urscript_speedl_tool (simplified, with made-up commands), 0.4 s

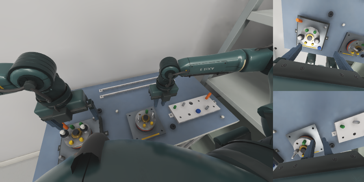R 111 429 305, 0 100 0, 98 0 20, 26. L -198 341 171, 0 100 0, 95 -1 31, 107. Base. Camera 531, 0 74 67, 100 0 0

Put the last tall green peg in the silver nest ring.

right: speedl(in_tool([0.017, 0.187, 0.056, 0.02, 0.00, -0.20]), a=5)
right: rq_move(194)
left: speedl(in_tool([0.000, 0.000, 0.000, 0.00, 0.00, 0.00]), a=5)
left: rq_move(7)
set_base([0.000, 0.000, 0.000])
